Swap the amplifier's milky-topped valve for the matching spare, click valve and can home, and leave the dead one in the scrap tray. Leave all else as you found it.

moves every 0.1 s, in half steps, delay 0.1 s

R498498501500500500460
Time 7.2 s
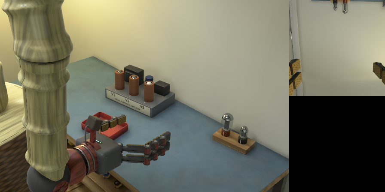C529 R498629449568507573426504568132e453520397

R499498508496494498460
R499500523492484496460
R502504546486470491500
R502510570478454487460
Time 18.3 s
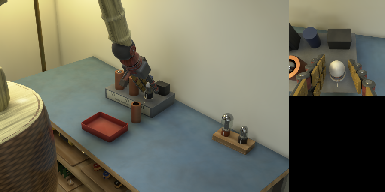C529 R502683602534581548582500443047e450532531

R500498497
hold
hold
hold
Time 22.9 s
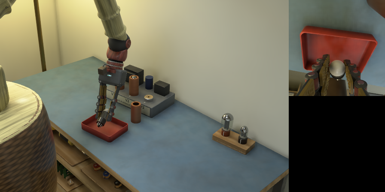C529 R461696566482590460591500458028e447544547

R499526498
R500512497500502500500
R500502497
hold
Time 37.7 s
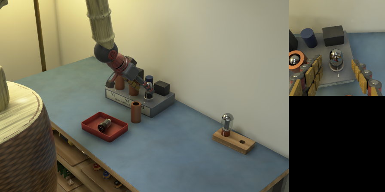C529 R494678591544577547574499433060e447524534

R465502429492480509500
R471506441495484506500
R480504463496490505500
R491500482
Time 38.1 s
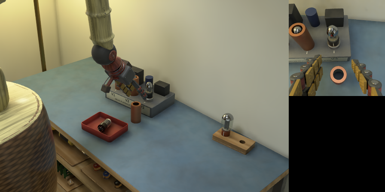C529 R488679580535580548581500441060e450521528

R496498495498498501500
hold
hold
R503518500
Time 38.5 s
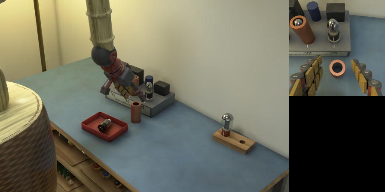C529 R487679579534581548582500442060e450521528

R505542504
R508564507
R509566508502500499500
R506558505
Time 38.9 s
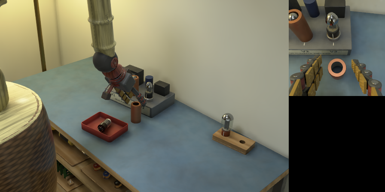C529 R489691581534581548582500442060e453531532

R504540502
R503518500
hold
hold
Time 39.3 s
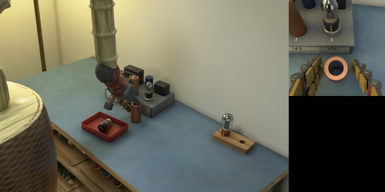C529 R490697582534581548582500442060e455537534

R500496497500500500468
hold
hold
hold
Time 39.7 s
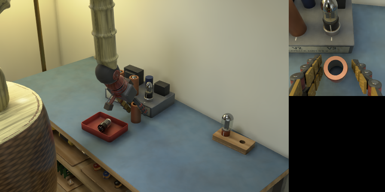C529 R490696582534581548582500442059e455537534

hold
hold
hold
hold
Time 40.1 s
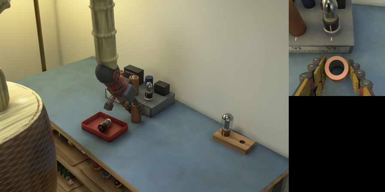C529 R490696582534581548582500442040e455537533

hold
hold
hold
hold
